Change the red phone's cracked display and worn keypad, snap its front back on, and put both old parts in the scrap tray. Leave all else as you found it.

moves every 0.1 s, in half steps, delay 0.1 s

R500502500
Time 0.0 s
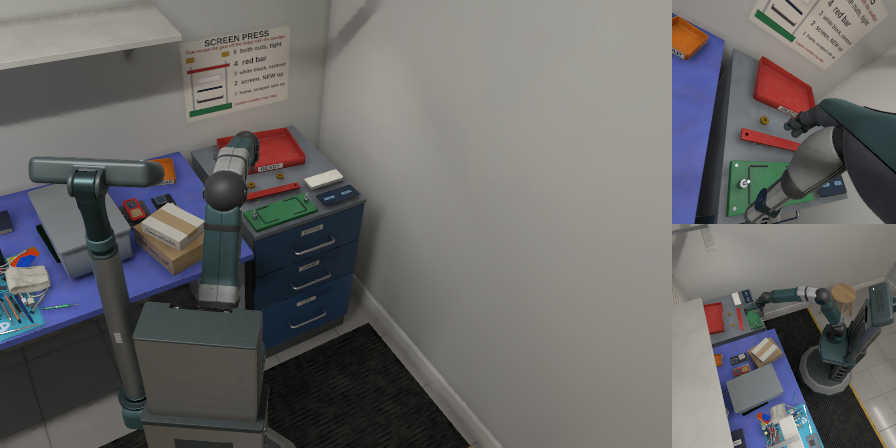C541 R454787628499600500502500600096t515488623i521606624m504606625e457711514

Rm500498500
Ri498500500m500481499
Ri496500500m500456485
Ri495500500m501444462
Rm502458456
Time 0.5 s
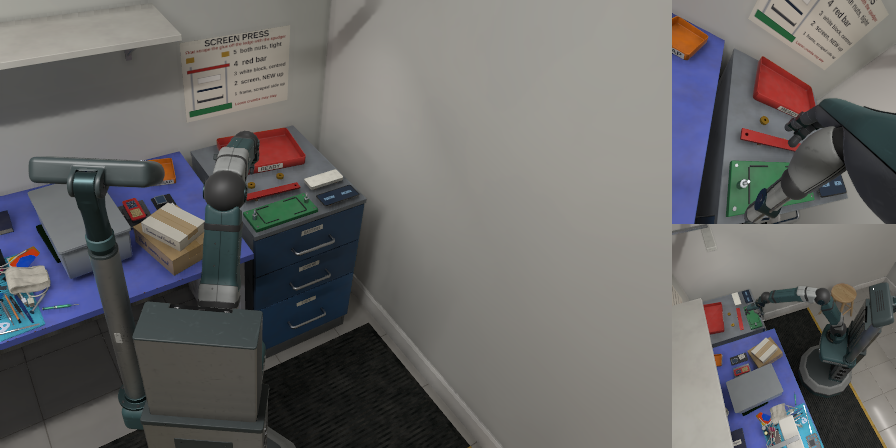C541 R454787628499600500502500600087t515488623i518605624m504574618e457711514

Ri498500500m502481468
hold
Rm501498493
Rm500500495
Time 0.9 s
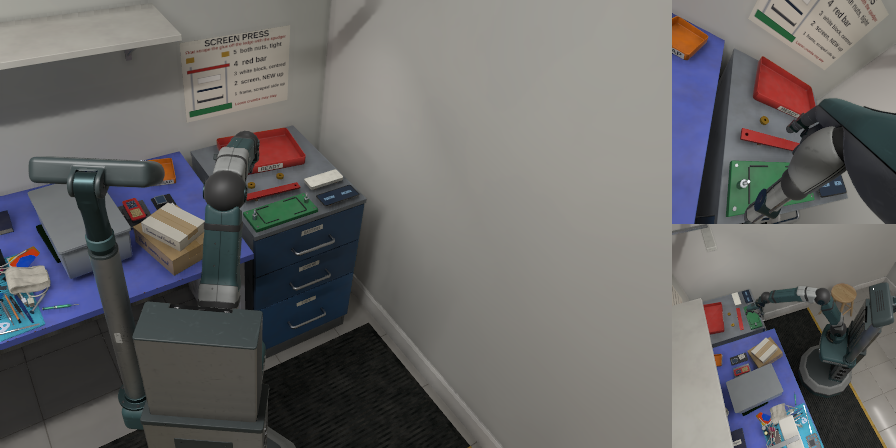C541 R454787628499600500502500600072t515488623i516605624m506544579e457711514

R500498500
R500486500e500484500
R500472500e500468500
R500458500e500456500
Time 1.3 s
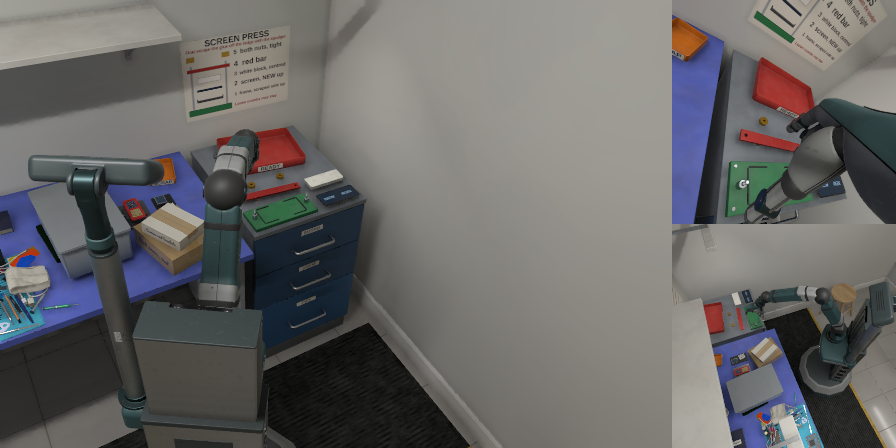C541 R454784629499600500502500600072t515488623i516605624m506544574e457710514

R500450500e501454497
R500448500e501454497
R502456499e499456498
R500458500e500456500
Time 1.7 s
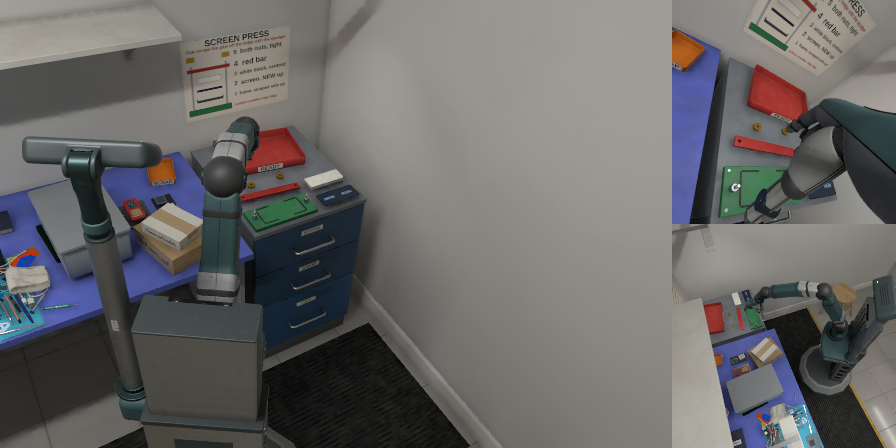C541 R454774628499600500502500600072t515488623i516605624m506544574e457701514

R500460500e500456500
R500458500e500456500
R500460500e500456500
R500458500e500456500
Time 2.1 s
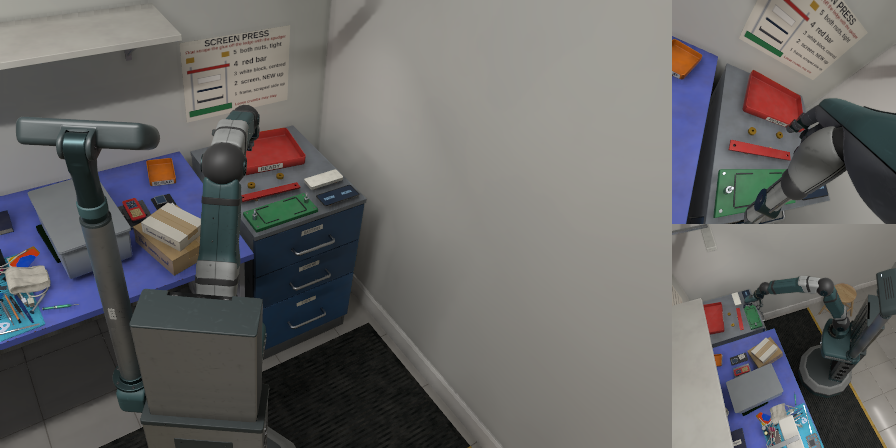C541 R454764629499600500502500600072t515488623i516605624m506544574e457692514

R500460500e500456500
R500466500e500456500
R500482500e501466502
hold
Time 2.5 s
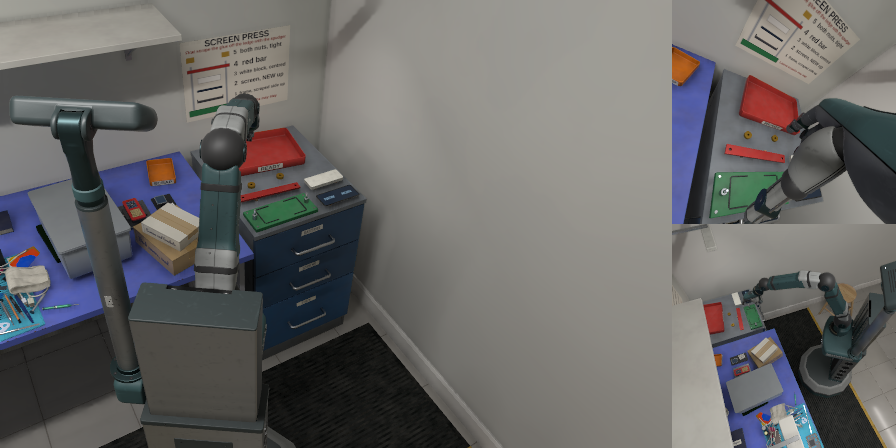C541 R454756629499600500502500600072t515488623i516605624m506544574e457683514

R500502500
hold
hold
hold
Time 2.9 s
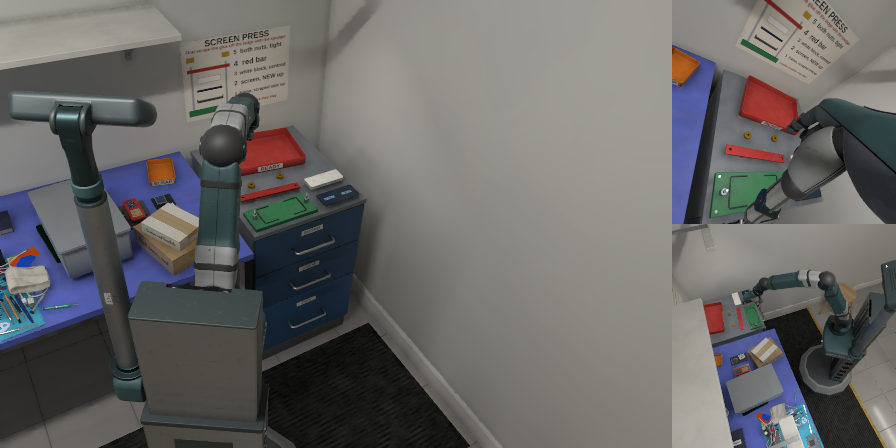C541 R454756628499600500502500600072t515488623i516605624m506544574e457681514

R514504498500504500500t500510501i499490501
R532510494500506500500t500512501i499489501
R557516489500512500500t500513501i500487501
R576522487499516503500t500510497i500487491
R601528484501522502500t500511490i500487486
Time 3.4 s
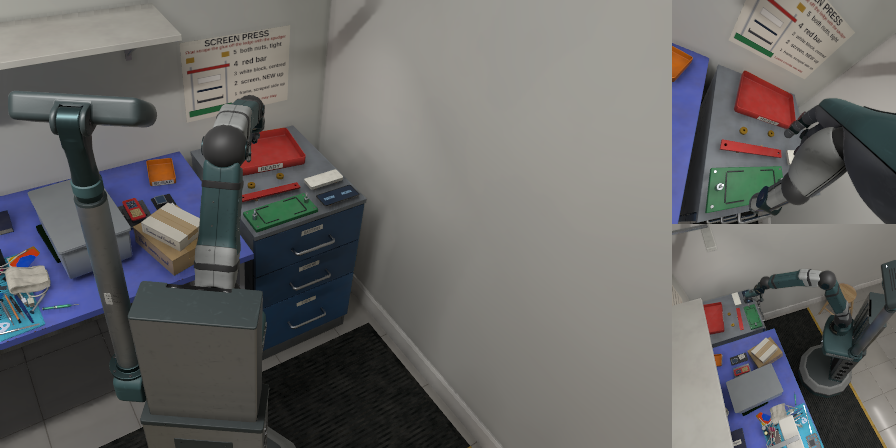C541 R462758627499600500508500600053t515501624i515592625m506544574e459681513

R622532479503526503500t500510486i500496492
R643534471505532502500t500502495i500498493
R655534463508534503500t500503494
R660534455511536499500t500503499i501495497m500500499
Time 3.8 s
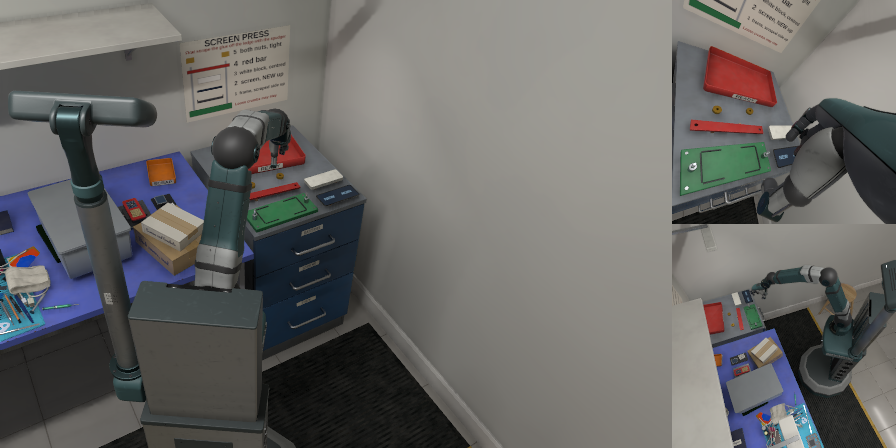C541 R483764623497600503525498597037t515511613i515583614m506544574e465680512

R659534444511536499500t500503496i500499499m500499500
R657532434511536499500
R653530425512536497500
R648528414512536497500i500501500
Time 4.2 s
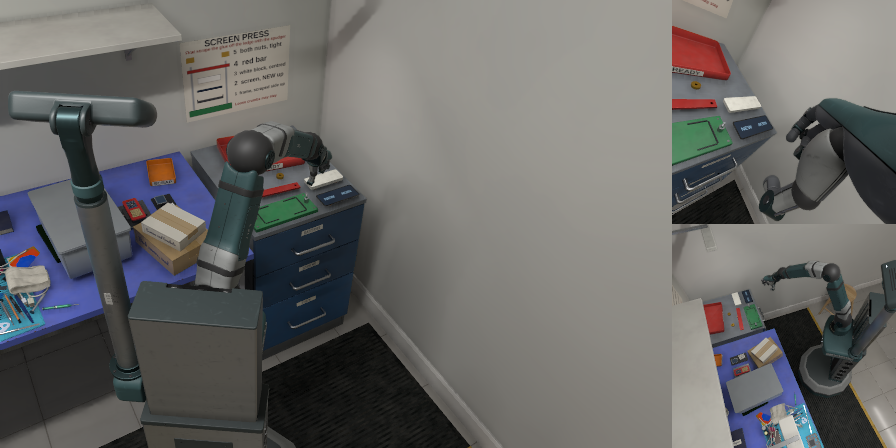C541 R515771612498599511549492587033t516514611i515580611m506543574e473680509

R642528403512536497500m500501500
R636528395512536497500
R630528387511536495500
R622526377511536495500
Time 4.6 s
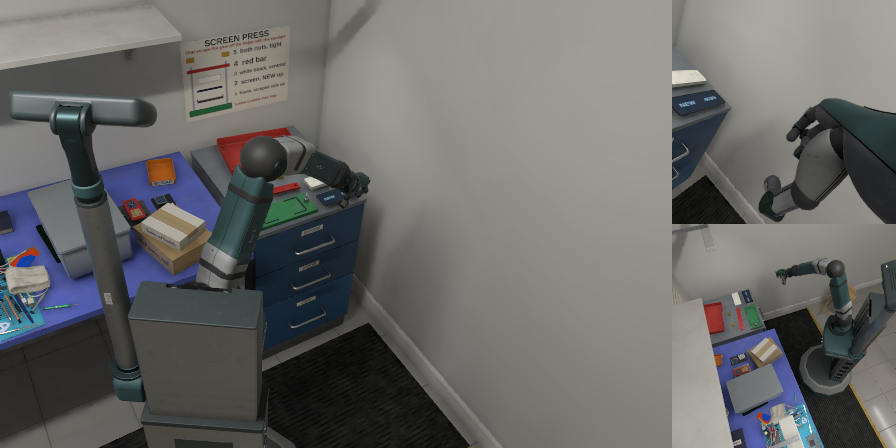C541 R543776594503598519569484570034t515513610i515580611m506544574e480680504

R612524371511536495500
R603524362511538495500
R594524355510538493500
R584522349510538493500
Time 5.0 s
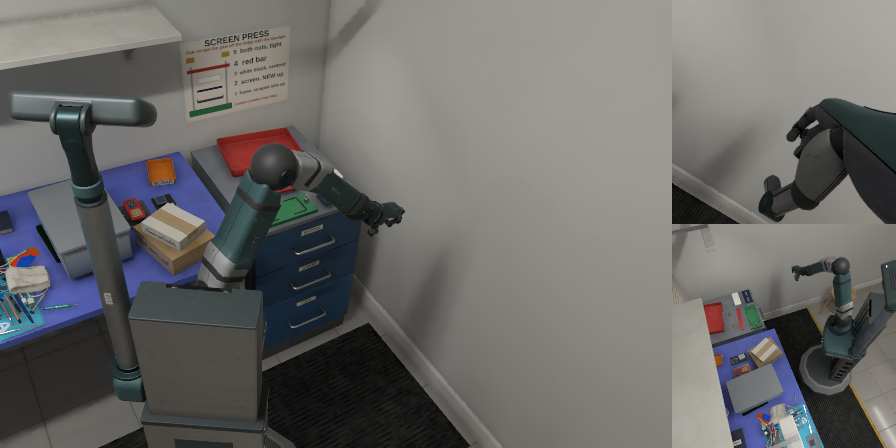C541 R568781565513596526586476545034t515513610i515580611m506544574e487679495

R575520344510538493500
R565516340509538491500
R554514336508538490500
R542512333508538488500
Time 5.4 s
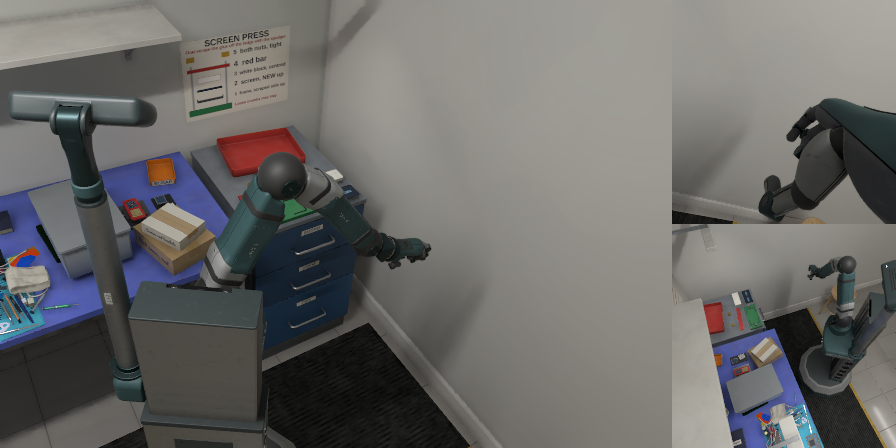C541 R580784538524593528593470522034t515513610i515580611m506544574e490679489

R530510332509538487500
R518506329508540485500
R505504330507538486500
R495504341507536486500
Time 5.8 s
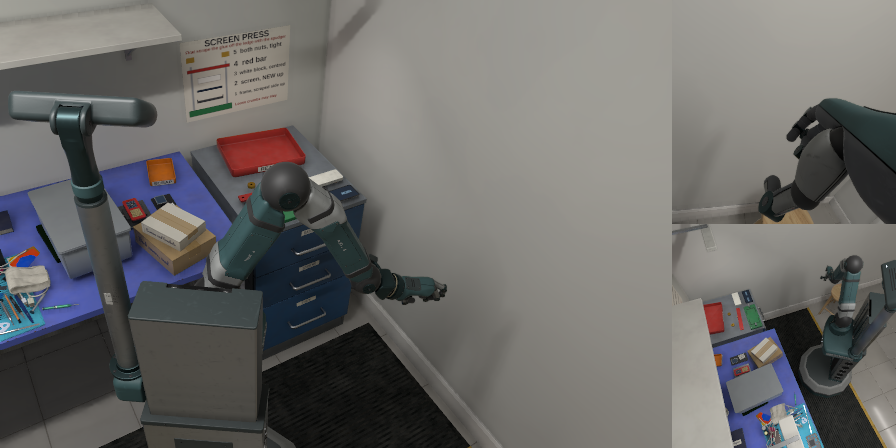C541 R587786505539588526592461495034t515513610i515580611m506544574e492678480

R488502360505534487500
R484502384504528489500
R483500406503522492500
R486502432502516495500
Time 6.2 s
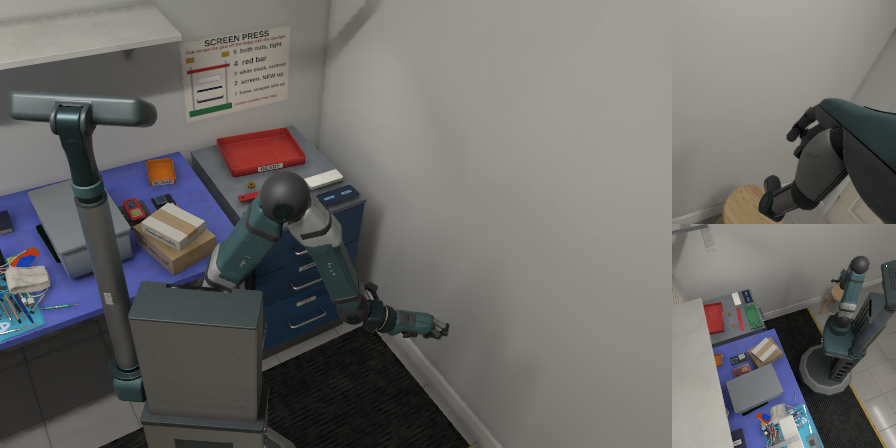C541 R585786477552583519584454472034t515513610i515580611m506544574e493678472

R492502453500510496500
R495502476499506498500
hold
R498502496
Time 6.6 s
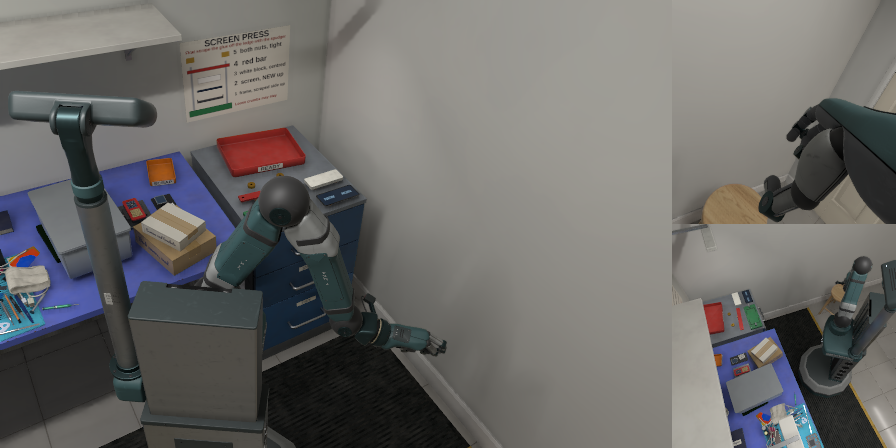C541 R583785467556581516580452465034t515513610i515580611m506544574e492678469

hold
hold
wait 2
R502504499
hold
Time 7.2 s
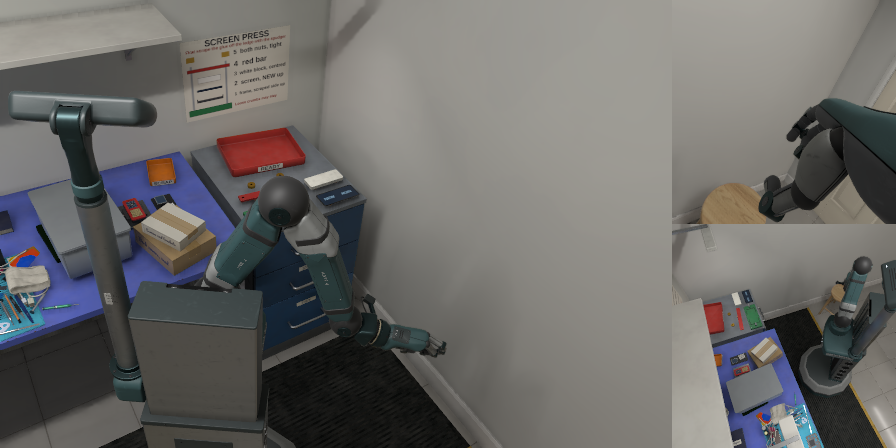C541 R583785466556582515580452464034t515513610i515580611m506544574e492678469

hold
hold
B500500501
B500500505
B500500512
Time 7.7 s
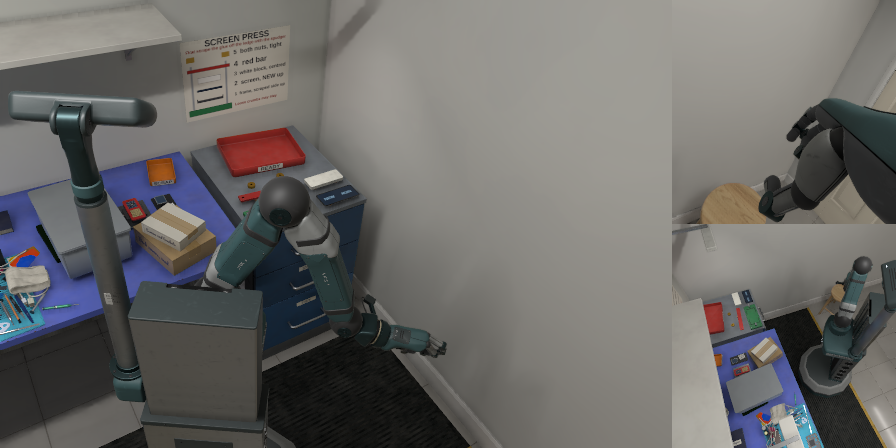C541 R583786467556582515580452465034t515513610i515580611m506544574e493678469

B500500519
B500500526
R499502503 B500500532
B500500538
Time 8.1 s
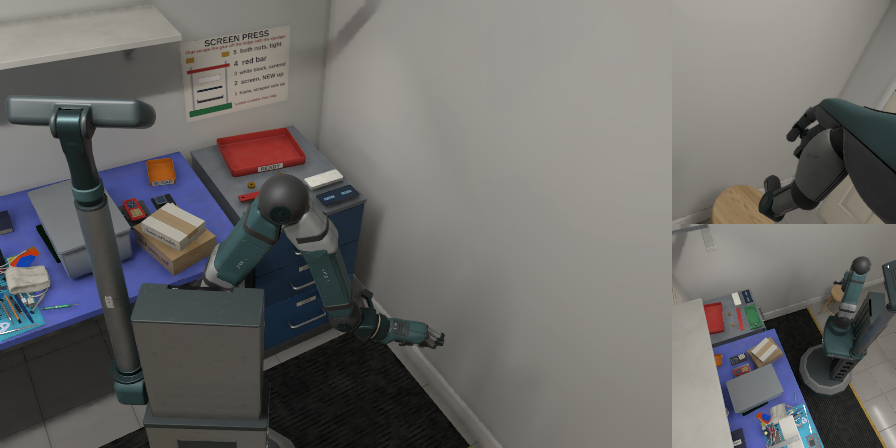C541 R582786476555582519582452470034t515513610i515580611m506544574e492678472

B500500543
B500500548
B500500554
B500500559
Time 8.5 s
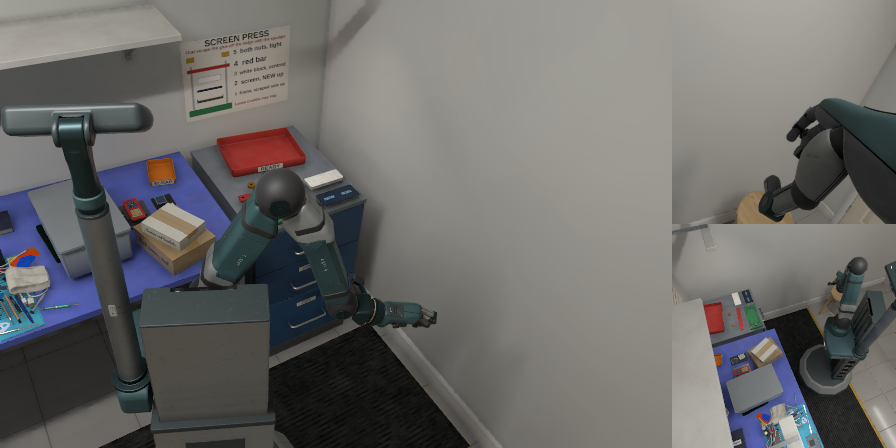C541 R579786490552582526585452480034t515513610i515580611m506544574e490678475

B500500564
R501502502 B499500568
B499500572
B500500576
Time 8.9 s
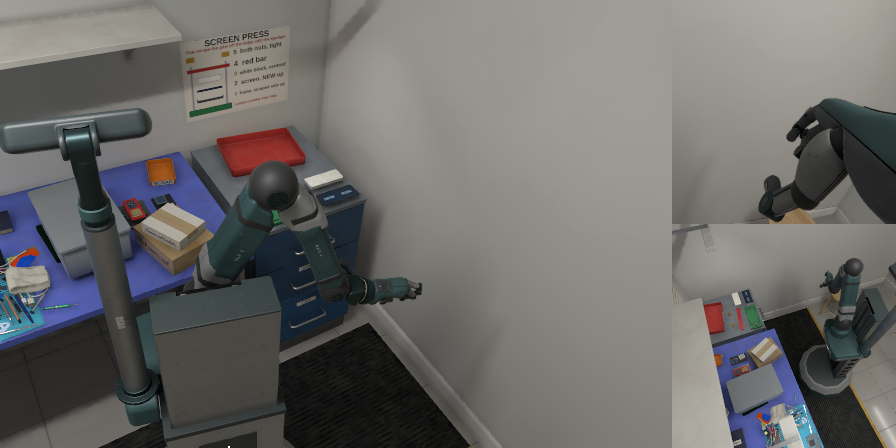C541 R571786513546582535588452497034t515513610i515580611m506544574e486678481

R498502501 B500500579
B500500582
B500500584
B500500587
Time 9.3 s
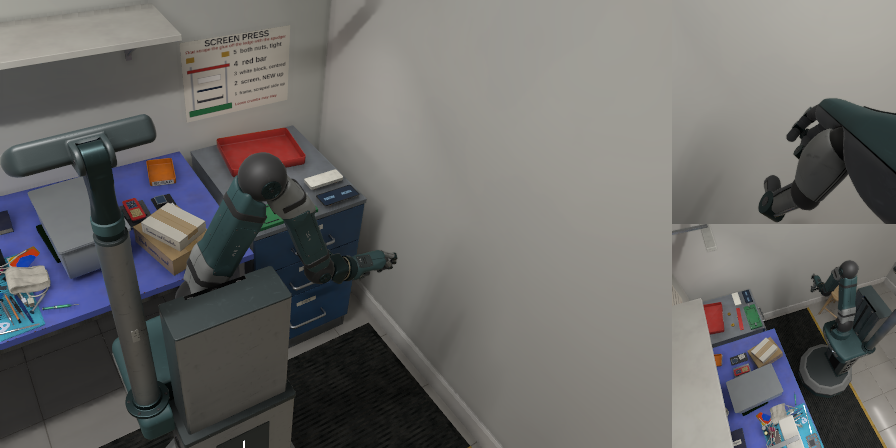C541 R555786538537582545586452517034t515513610i515580611m506544574e480678487

B500500588
B500500589
B500500590
B499500590
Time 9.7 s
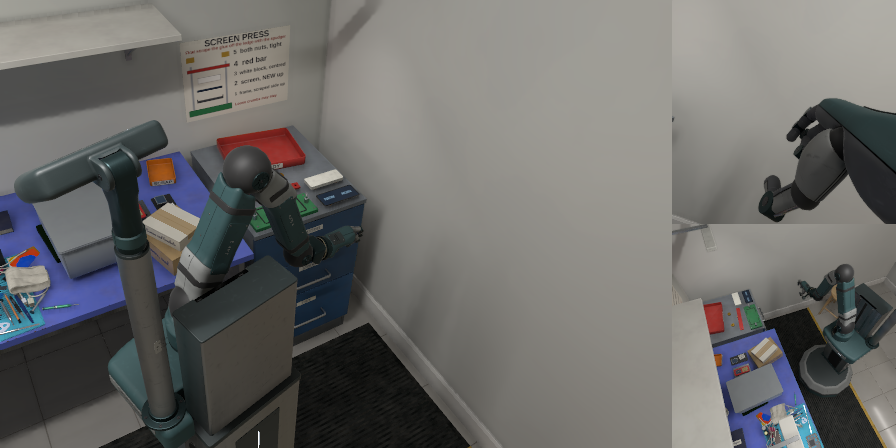C541 R531786560524582552579452538034t515513610i515580611m506544574e472678492

B499500589
B500500588
B500500587
B500500586
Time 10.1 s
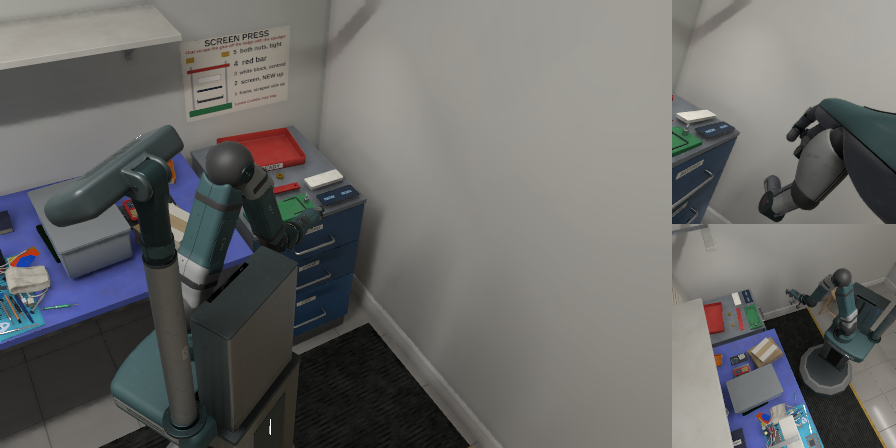C541 R503786576510582557567452557034t515513610i515580611m506544574e463678495

B500500583
B500500580
B500500577
B500500574
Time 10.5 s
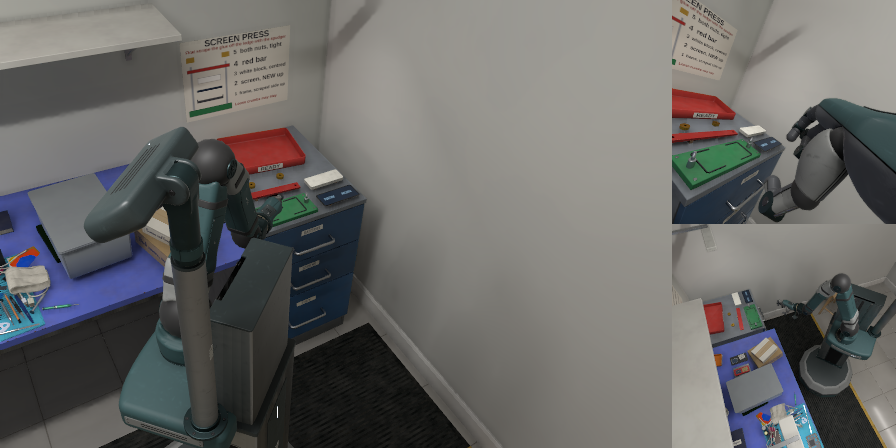C541 R473786583497582558551452571034t515513610i515580611m506544574e454678496

B500500569
B499500565
B499500561
R500502500 B500500556
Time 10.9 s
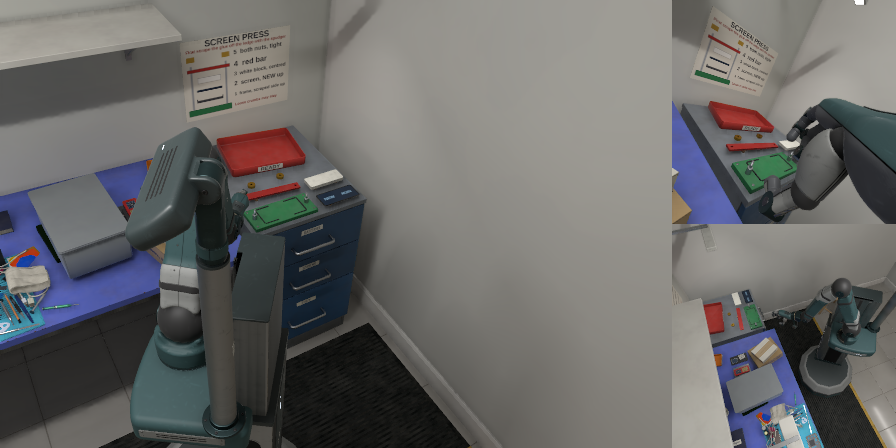C541 R448786584485582556536452580034t515513610i515580611m506544574e446678494

B500500550
B500500544
B500500539
B500500533
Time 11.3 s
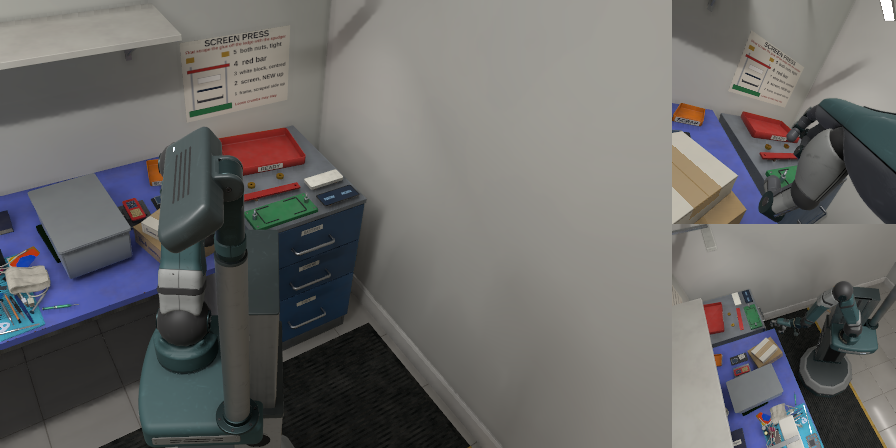C541 R431786582477582553525452584034t515513610i515580611m506544574e441678492

R500502500 B500500527
B500500520
B500500514
R501502502 B500500507
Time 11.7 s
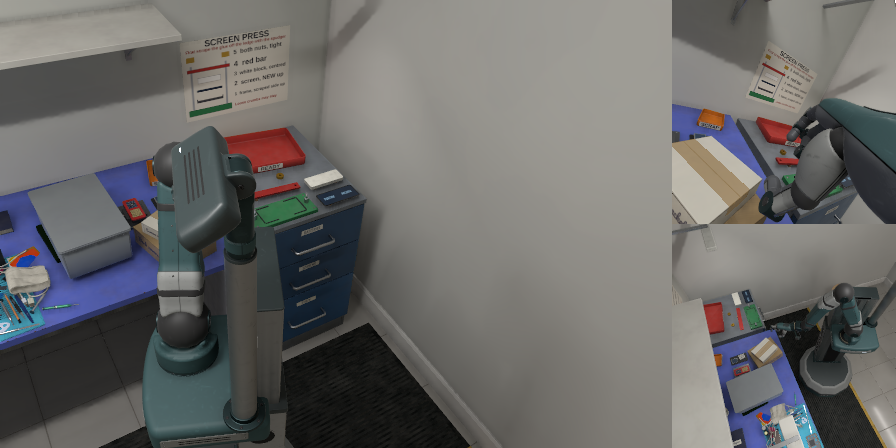C541 R422786580474582552518452586034t515513610i515580611m506544574e438678491

B502500501
R500502500 B507500495
B516500490
B525500484
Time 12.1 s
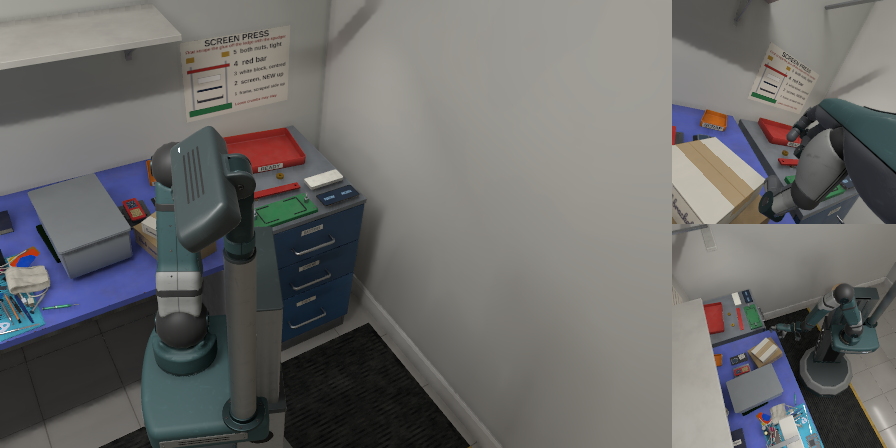C541 R420786579474582552518452586034t515513610i515580611m506544574e436678491

B533499480
R500502500 B541499475
B548499472
B554499468
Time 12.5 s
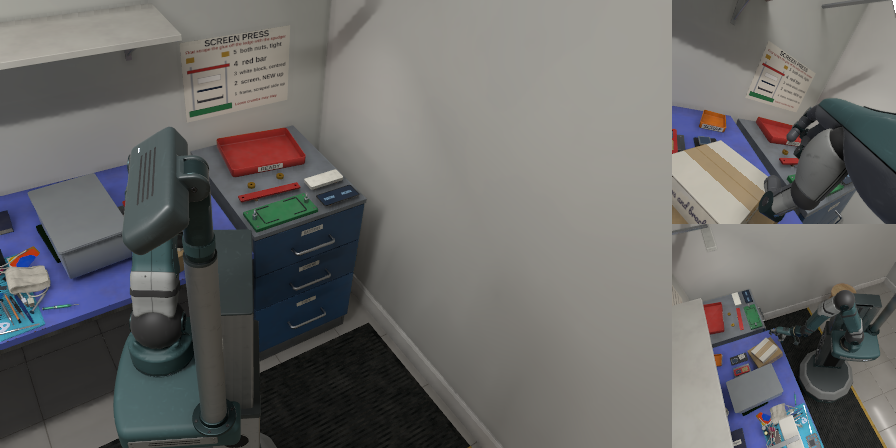C541 R413786579477582553524452584034t515513610i515580611m506544574e426678490

B560498464
B565498460
B569497459
B571497458
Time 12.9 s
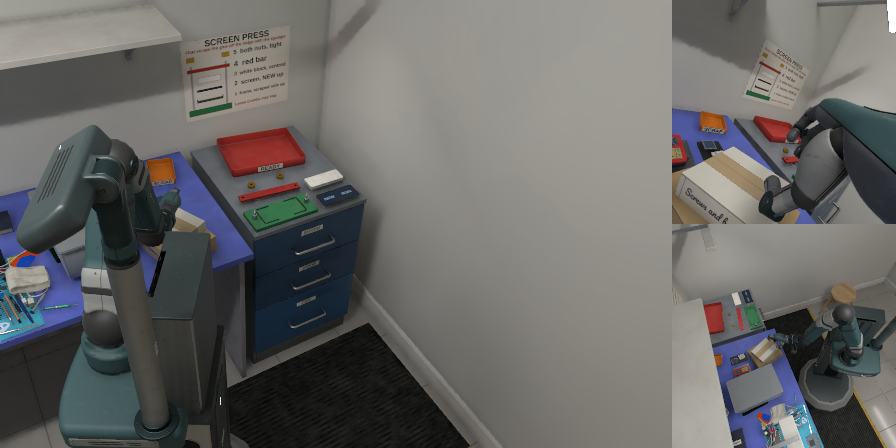C541 R401786580483582555532452581034t515513610i515580611m506544574e405678489

B573497457
B574497458
B574497457
B573497458
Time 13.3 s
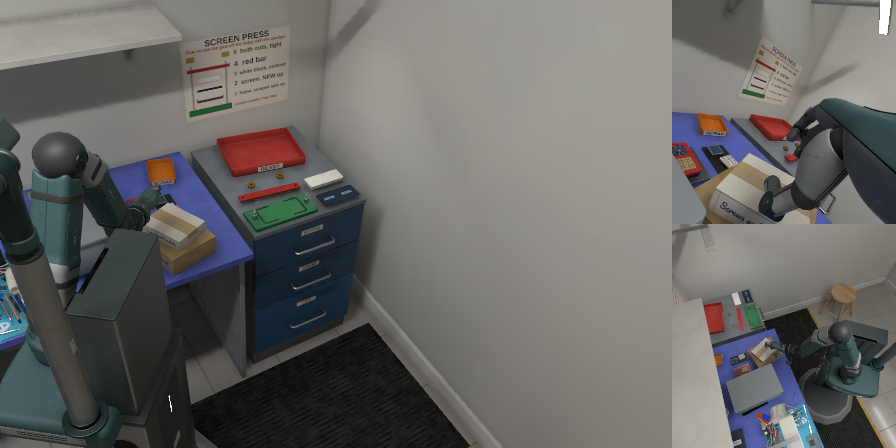C541 R387786582490582557542452577034t515513610i515580611m506544574e379678492

B570497458
B567497461
B562498464
B557498468
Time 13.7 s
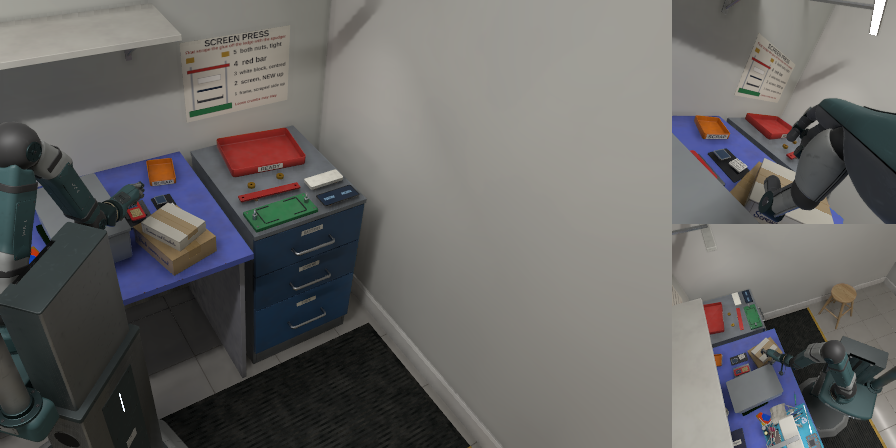C541 R372786586498582558552452570034t515513610i515580611m506544574e350678499

B551498470
B544498473
B537499479
B529499485
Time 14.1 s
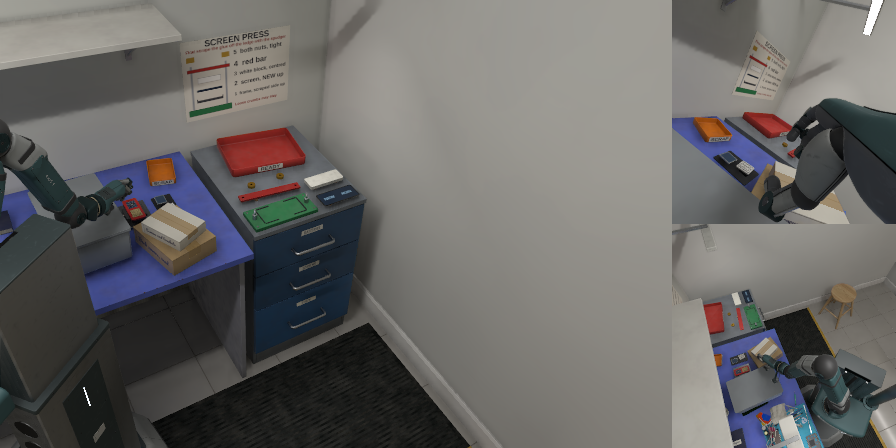C541 R365786590502582558557452566034t515513610i515580611m506544574e338678503

R503498492 B521499489
B512499493
B505499495
R509500491 B503499489
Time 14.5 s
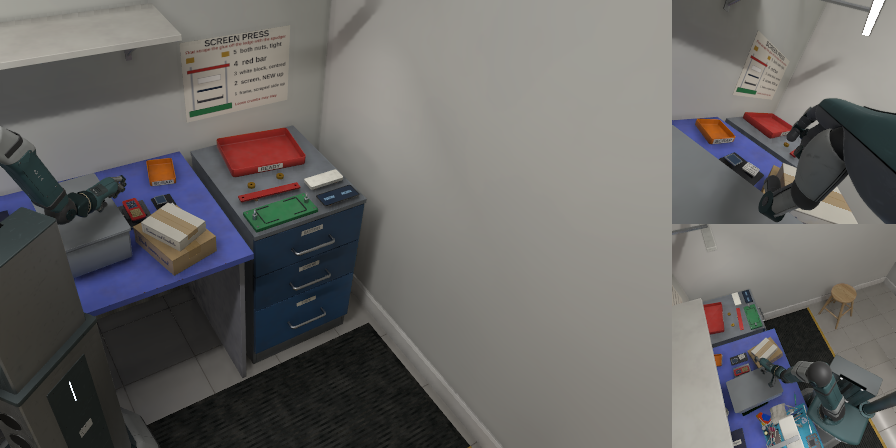C541 R359786592504582558559452565034t515513610i515580611m506544574e329678505

B507499476
B514499462
R502506504 B519499451
R502508508 B523498442
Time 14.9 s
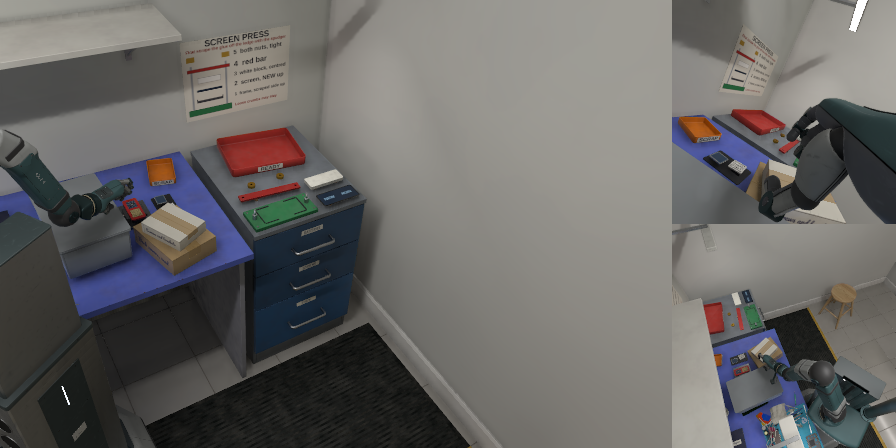C541 R368786589509581557565452558034t515513610i515580611m506544574e329678508

B526498435
R502498495 B528498430
B529498427
B530498423
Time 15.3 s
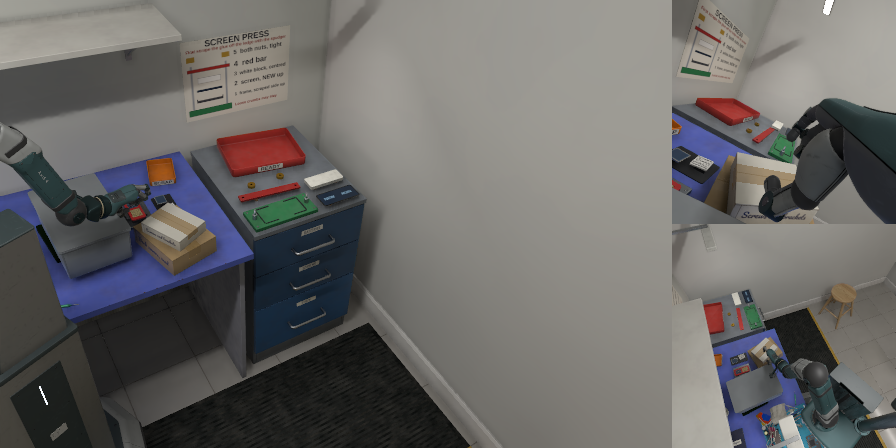C541 R380786585519582554575452546034t515513610i515580611m506544574e327678511

R513502494 B529498424
B527498428
B525498435
B522498444
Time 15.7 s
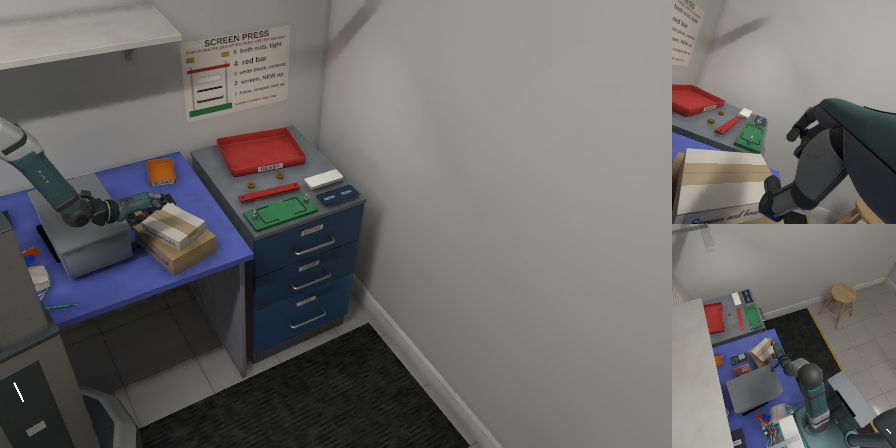C541 R393786577531582549583452528034t515513610i515580611m506544574e326678516

B517498454
B512499466
R505502491 B507499479
hold
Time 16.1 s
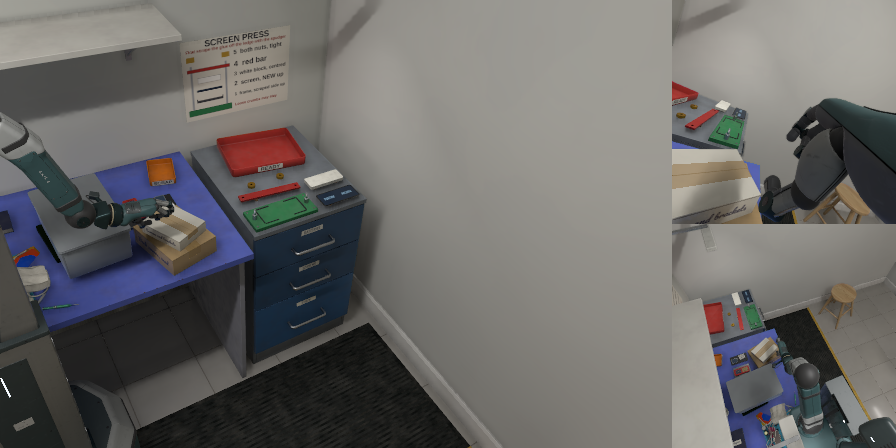C541 R399786571537582545586452518034t515513610i515580611m506544574e325678519

hold
R505502491
hold
hold
